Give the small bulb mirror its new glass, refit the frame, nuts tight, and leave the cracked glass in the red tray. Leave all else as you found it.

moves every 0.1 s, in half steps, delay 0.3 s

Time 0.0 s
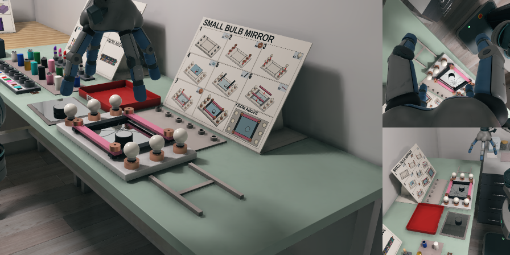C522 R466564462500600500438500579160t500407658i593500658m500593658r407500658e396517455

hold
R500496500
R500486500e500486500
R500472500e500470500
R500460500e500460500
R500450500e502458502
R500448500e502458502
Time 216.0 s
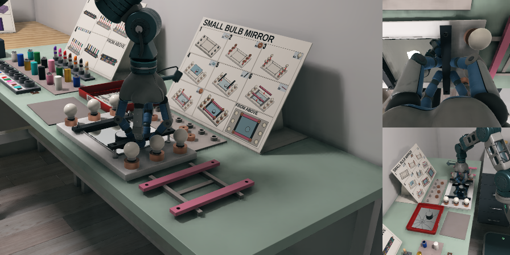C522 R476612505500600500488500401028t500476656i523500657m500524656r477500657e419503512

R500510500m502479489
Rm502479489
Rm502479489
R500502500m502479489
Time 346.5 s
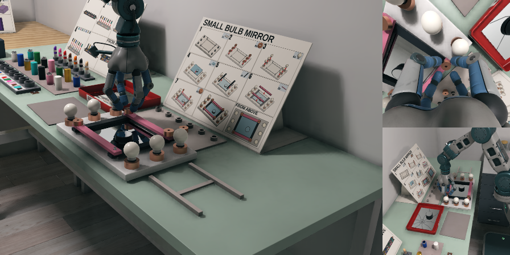C522 R462607552500600500571500571034t500473657i527500658m500526657r473500657e411495531

R500500500500382500500
R500500500500382500500
R500500500500382500500
R500500500500382500500
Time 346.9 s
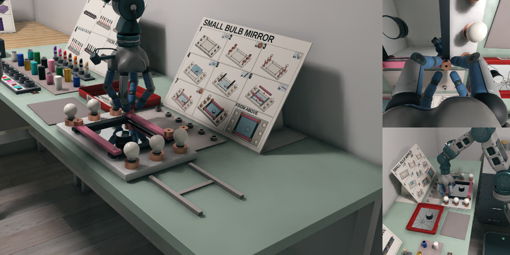C522 R462607552500600500490500600034t500473657i527500658m500526657r473500657e412494530

R500500500500382500500e504498497
R500500500500382500500
R500500500500382500500
R500502500500390500500
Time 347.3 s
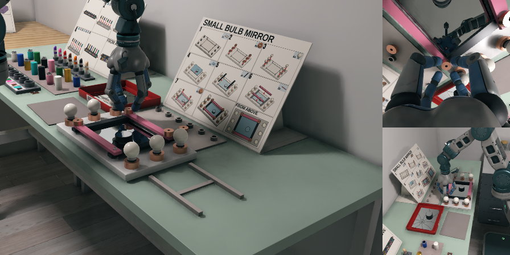C522 R462607552500600500417500556034t500473657i527500658m500526657r473500657e414493529

R500508500500432500500
R500514500500476500500
R500512500
hold
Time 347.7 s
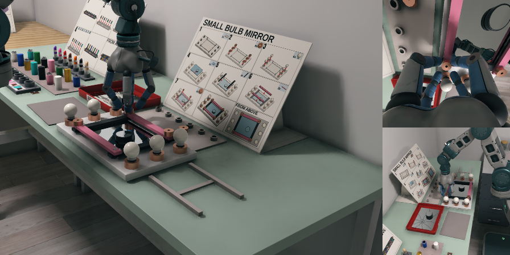C522 R462608552500600500401500486034t500473657i527500658m500526657r473500657e415493528

hold
hold
Rt500505500i495500500m500495500r505500500
hold
Rt500505500i495500500m500495500r505500500
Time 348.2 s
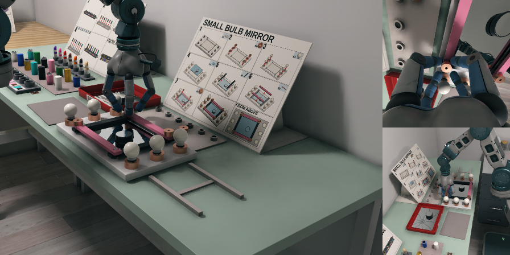C522 R462610552500600500401500485034t500473657i527500658m500526657r473500657e416493528

Rt500505500i495500500m500495500r505500500
Rt500505500i495500500m500495500r505500500
Rt500499500i500500499m500500499r505500500
Rt500509495i485500492m500485492r514500493
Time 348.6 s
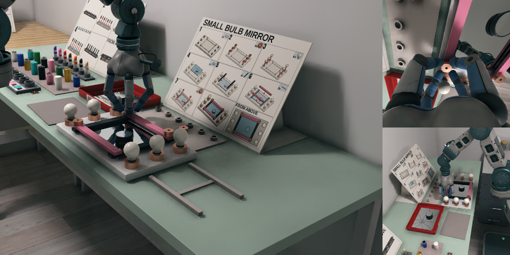C522 R462610552500600500401500485024t500479658i522500658m500522658r479500658e416493528

Rt500519489i471500483m500471483r527500483
Rt500521488i469500481m500470481r529500480
Rt500518491i472500484m500473484r526500484
R500500498t500517491
Rr525500485
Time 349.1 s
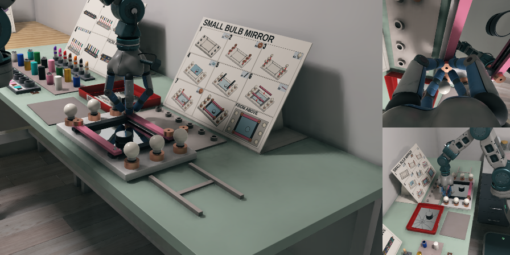C522 R462609552500600500401500485019t500481656i520500657m500519657r482500657e416493528

Rt500518490i470500482m500472483r526500483
Rt500520489i467500479m500468480r530500480
Rt500522487i464500476m500465477r533500477
Rt500523486i462500474m501464475r535500475
Rt500521487i463500474
Rt500516491i473500481m500473481r527500481
R500506500t500517490i472500480m500472480r527500480
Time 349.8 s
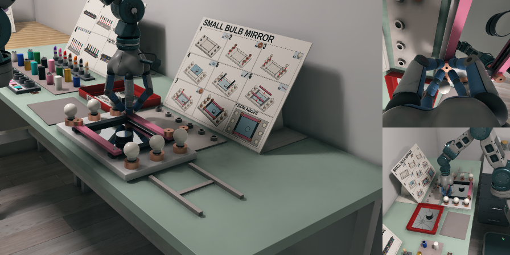C522 R462609552500600500401500485008t500487653i516500655m500514655r487500654e416493528

Ri471500479m500471479r528500479
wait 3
R500506498500546500500
R500506498500592500500
R500506500500610500500
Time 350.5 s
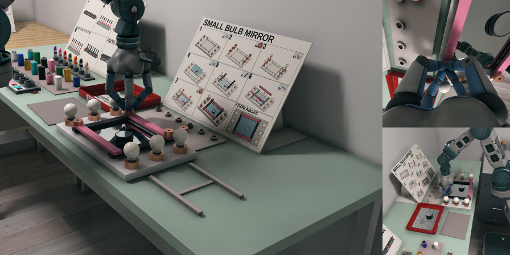C522 R462608552500600500401500485007t500487654i513500654m500513654r488500654e416493528

R500506500500612500500
R500506500500612500500
R500506500500614500500e492510511
R500504500500614502500
